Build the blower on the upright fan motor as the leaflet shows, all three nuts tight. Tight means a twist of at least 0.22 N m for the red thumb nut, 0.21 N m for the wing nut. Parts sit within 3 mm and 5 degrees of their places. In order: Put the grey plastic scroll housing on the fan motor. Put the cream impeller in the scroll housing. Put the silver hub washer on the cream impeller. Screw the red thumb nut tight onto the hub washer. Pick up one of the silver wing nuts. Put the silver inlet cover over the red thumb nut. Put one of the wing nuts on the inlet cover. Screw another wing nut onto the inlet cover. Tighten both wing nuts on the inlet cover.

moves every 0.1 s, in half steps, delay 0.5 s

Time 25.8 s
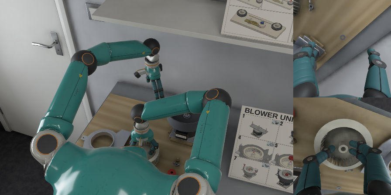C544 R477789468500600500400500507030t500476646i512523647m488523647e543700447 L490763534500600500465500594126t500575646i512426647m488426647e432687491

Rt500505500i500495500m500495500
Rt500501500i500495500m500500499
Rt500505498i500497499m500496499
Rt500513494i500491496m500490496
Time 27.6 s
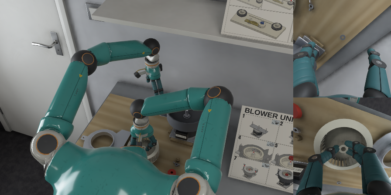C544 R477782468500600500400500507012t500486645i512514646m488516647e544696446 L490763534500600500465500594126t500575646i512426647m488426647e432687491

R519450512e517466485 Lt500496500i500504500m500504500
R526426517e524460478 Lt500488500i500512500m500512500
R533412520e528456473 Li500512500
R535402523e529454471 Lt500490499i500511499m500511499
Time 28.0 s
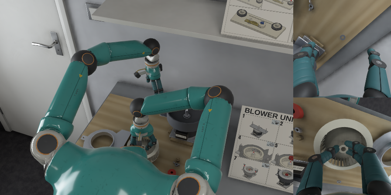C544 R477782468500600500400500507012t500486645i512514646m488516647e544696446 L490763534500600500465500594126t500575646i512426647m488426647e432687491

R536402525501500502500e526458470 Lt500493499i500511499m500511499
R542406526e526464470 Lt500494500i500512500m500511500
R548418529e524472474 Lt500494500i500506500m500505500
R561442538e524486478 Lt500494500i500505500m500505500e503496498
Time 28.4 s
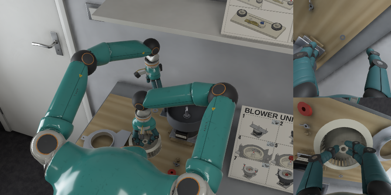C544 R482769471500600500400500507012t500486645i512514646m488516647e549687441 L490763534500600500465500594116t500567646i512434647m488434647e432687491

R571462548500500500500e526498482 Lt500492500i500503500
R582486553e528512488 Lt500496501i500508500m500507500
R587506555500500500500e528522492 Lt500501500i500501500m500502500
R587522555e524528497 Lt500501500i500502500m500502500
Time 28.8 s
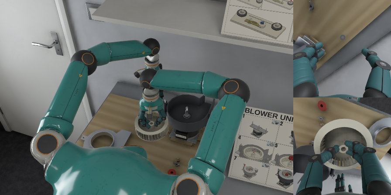C544 R490748477499600501400499507012t500486645i512514646m488515647e555680435 L490763534500600500465500594094t500558646i512448646m488447646e432687491

R583526552e518528499 Lt500488499i500508500m500509500
R568530543e512526500 Lt500497499i500498500m500499500
R550524533 Lt500499500m500497500
R528514518503500501500 Lt500504500
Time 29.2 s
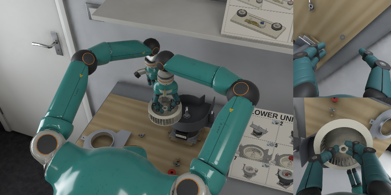C544 R506742487498600500400498506012t500486645i512514646m488515647e561682433 L490763534500600500465500594082t500552646i512453646m488452646e432686490

hold
Li500499500
hold
R500500500
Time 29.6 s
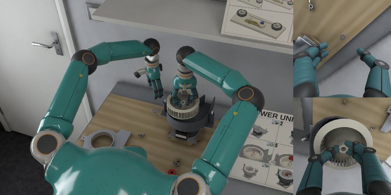C544 R523747498498600500400498506012t500486645i512514646m488515647e563687433 L490763534500600500465500594074t500547645i512455647m488456647e432686490

hold
R498500501
R496498500498500501500
R496500500
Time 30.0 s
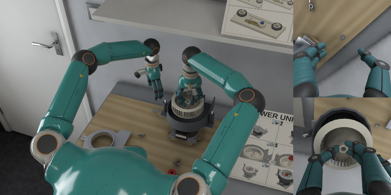C544 R525749499497600502400497506012t500486645i512514646m488515647e564688433 L490763534500600500465500594081t500550646i512451646m488452646e432686490

R498506501501500502500
R500510500
R502510499
R500510500
R500510500
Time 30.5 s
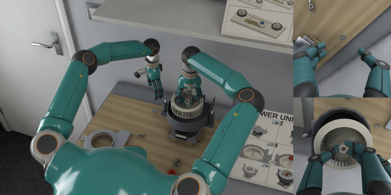C544 R524749499497600501400497506012t500486645i512514646m488515647e564688433 L490763534500600500465500594081t500550646i512451646m488452646e432686490

R499510498
R500510500
R501508502
R500504504
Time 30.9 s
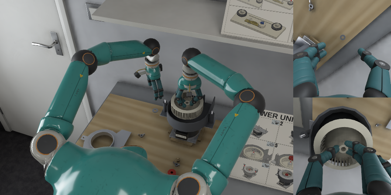C544 R524751499496600502400496507012t500486645i512514646m488515647e564689433 L490763534500600500465500594081t500550646i512451646m488452646e432686490

R498502504
R496502500
R496502498
R497502495
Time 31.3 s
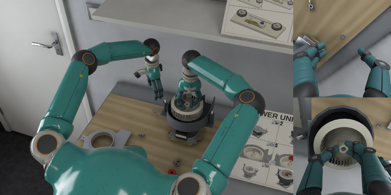C544 R524753499496600501400496506012t500486645i512514646m488515647e565691433 L490763534500600500465500594081t500550646i512451646m488452646e432686490

R500504493
R504504495t500519491m500482492
R506504499
R507504503
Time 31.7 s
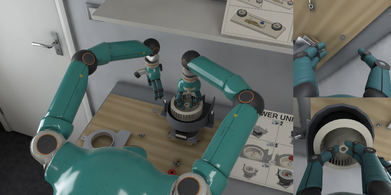C544 R524754500496600502400496506012t500486645i512514646m488515647e564691434 L490763534500600500465500594081t500550646i512451646m488452646e432686490

R503502505
R499502505
R498504504
R499506498
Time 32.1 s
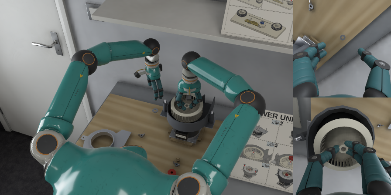C544 R524754499496600502400496506012t500486645i512514646m488515646e565691433 L490763534500600500465500594081t500550646i512451646m488452646e432686490

R501508497
R499510498
R499510498
R500510500
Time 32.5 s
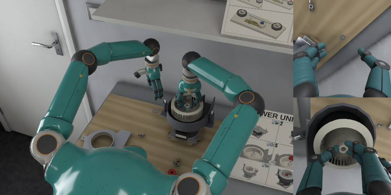C544 R524755500496600501400496506012t500486645i512514646m488515646e564692434 L490763534500600500465500594081t500550646i512451646m488452646e432686490

R500510500
R500510500
R500510500
R500512500e497498502
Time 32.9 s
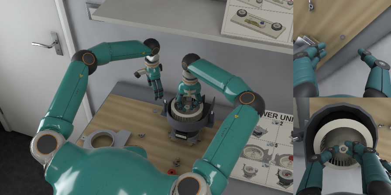C544 R524757499496600501400496507012t500486645i512514646m488515646e565693434 L490763534500600500465500594081t500550646i512451646m488452646e432686490

R500512500
R500510500
R499508498
L500500500
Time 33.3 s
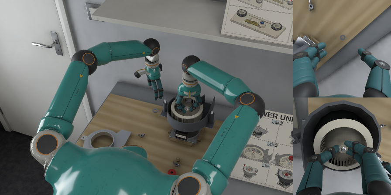C544 R524760499496600502400496507012t500486645i512514646m488515646e565694434 L490763534500600500465500594081t500550646i512451646m488452646e432686490

hold
hold
R500500500
hold
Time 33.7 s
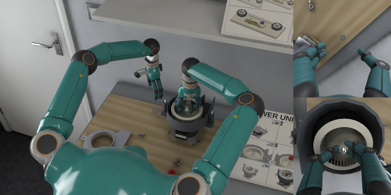C544 R524761499496600502400496507011t500486645i512514646m488515646e565694434 L490763534500600500465500594081t500550646i512451646m488452646e432686490

hold
hold
R500500500
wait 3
Rt500513494i500489495m500487495 L496514505t500495499i500505499m500505499
Rt500504499i500497499m500496499 L492530507500498500500t500489493i500512490m500512490
Rt500499500i500501500m500501500 L492546507t500489490i500513489m500513489
Rt500498500i500502500m500502500 L494552506500498500500t500490488i500513486m500513486
Rt500497500i500503500m500503500 L498556504t500490489i500510491m500510491
